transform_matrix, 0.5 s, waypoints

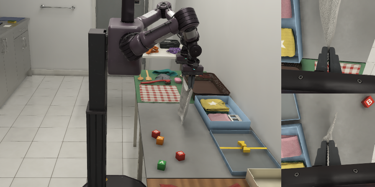R 415 -83 1086, 0 0 -100, -100 -1 0, 3. L 416 132 1086, 0 0 -100, -100 0 0, 2. Base. Camera 14 -1778 1705, 7 93 -37, 100 -6 4
right matrix: 0.006 -1.000 -0.003 0.415 -1.000 -0.006 -0.001 -0.083 0.001 0.003 -1.000 1.086; gripper: 0.003
left matrix: 0.001 -1.000 -0.003 0.416 -1.000 -0.001 0.001 0.132 -0.001 0.003 -1.000 1.086; gripper: 0.002
base: 0.000 0.000 0.000

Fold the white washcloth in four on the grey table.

right matrix: 0.008 -1.000 0.001 0.379 -1.000 -0.008 0.009 -0.084 -0.009 -0.001 -1.000 1.059; gripper: 0.006
left matrix: -0.001 -1.000 -0.004 0.380 -1.000 0.001 0.002 0.132 -0.002 0.004 -1.000 1.060; gripper: 0.004
